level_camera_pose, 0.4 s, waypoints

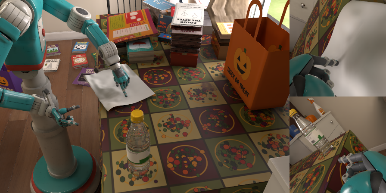R -232 601 652, 99 -3 13, 13 13 -98, 47, tips 10 -8 81, 10 69 82, 4 29 49, -6 27 44, -14 25 39. L -97 640 838, 10 99 4, -56 2 83, 46, tips 8 10 80, 13 -68 83, 4 -23 48, -6 -23 42, -13 -23 39. Camera 1432, -1 63 78, 100 1 0
R442650413599497513513513402047t500500500i500500500m500500500r500500500l500500500 L476660460510599504444502583046t500500500i500500500m500500500r500500500l500500500

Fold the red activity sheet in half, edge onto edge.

R442650413599494508510532406047r500500499 L475661458511599503463502593044t501497502i502498500m500500501r500501501l501500500
